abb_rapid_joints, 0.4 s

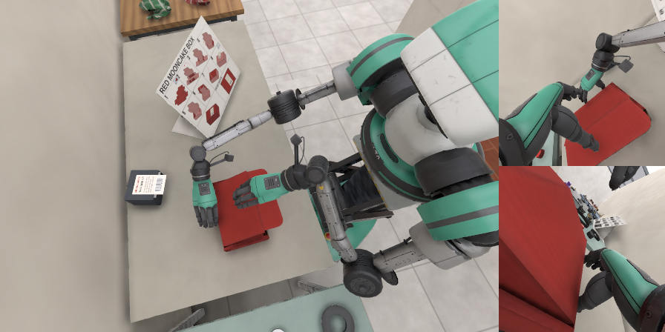R joints 65 11 -43 44 92 -70 -88, 634 -15 836, 18 29 -94, -8 96 29, 84, tips 15 -3 124, 21 96 125, 4 97 125, -12 98 122, -28 97 106. L joints 47 16 -50 125 2 -102 49, 475 -2 969, 26 -1 -97, -96 9 -26, 96, tips 15 12 123, 21 -106 124, 4 -106 125, -13 -107 121, -28 -104 102. Torso joints 231. Base. Camera 518 201 1639, -7 -40 -91, -97 23 -3
T_ROB_R: MoveAbsJ [65.4,11.5,-42.5,44.5,92.2,-69.8,-87.8], vmax, fine, tool0;
T_ROB_R: g_MoveTo 84.0;
T_ROB_R: Set_thumb [15.4,-2.7,124.5];
T_ROB_R: Set_index [20.8,96.0,125.5];
T_ROB_R: Set_middle [4.0,96.5,125.2];
T_ROB_R: Set_ring [-12.2,97.5,121.6];
T_ROB_R: Set_little [-27.7,96.7,106.3];
T_ROB_L: MoveAbsJ [46.6,16.0,-50.0,125.4,2.0,-101.7,48.6], vmax, fine, tool0;
T_ROB_L: g_MoveTo 96.0;
T_ROB_L: Set_thumb [14.9,12.1,123.0];
T_ROB_L: Set_index [21.4,-105.7,124.2];
T_ROB_L: Set_middle [3.6,-106.2,125.2];
T_ROB_L: Set_ring [-12.5,-106.9,121.3];
T_ROB_L: Set_little [-28.5,-104.4,102.2];
Set_torso [230.8];
Set_base [0.0,0.0,0.0];

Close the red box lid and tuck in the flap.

T_ROB_R: MoveAbsJ [65.4,11.5,-42.5,44.5,92.2,-69.8,-87.9], vmax, fine, tool0;
T_ROB_R: g_MoveTo 84.9;
T_ROB_R: Set_thumb [15.5,-3.0,124.4];
T_ROB_R: Set_index [21.1,96.2,125.5];
T_ROB_R: Set_middle [4.0,96.7,125.2];
T_ROB_R: Set_ring [-12.1,97.2,121.5];
T_ROB_R: Set_little [-27.8,97.1,106.5];
T_ROB_L: MoveAbsJ [39.1,23.9,-58.1,128.9,-15.2,-87.5,56.7], vmax, fine, tool0;
T_ROB_L: Set_thumb [14.9,11.5,123.3];
T_ROB_L: Set_index [21.4,-105.7,124.3];
T_ROB_L: Set_little [-28.6,-104.6,102.3];
